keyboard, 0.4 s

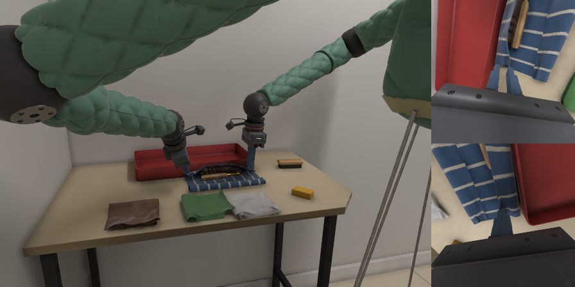R 124 369 1020, -7 100 -1, -21 0 98, 0. L -102 360 953, 15 83 54, 26 49 -83, 16. Base. Camera 417, 0 28 96, 100 0 0

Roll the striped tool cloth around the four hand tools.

L> a1 r5 s12 k5 j1 z3
